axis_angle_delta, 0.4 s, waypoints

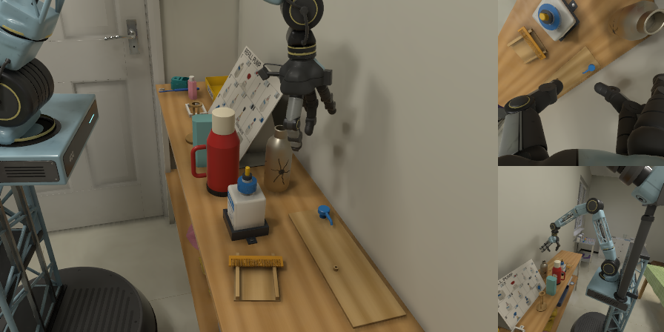R 720 -90 269, 12 -7 -99, 53 85 1, 58, tips 0 -46 176, 30 123 158, 0 35 178, -30 124 157. Base. Camera 500 -932 714, 10 84 -53, 100 -9 4

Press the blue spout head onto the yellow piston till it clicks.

position: 3.7 0.3 -1.1; rotation: -0.02 -0.05 1.00 39.2; gripper: 5.0; thumb: 0.0 0.4 0.0; index: 0.0 0.2 -0.1; middle: 0.0 0.3 0.0; ring: 0.0 0.1 -0.1
base: 0.0 0.0 0.0
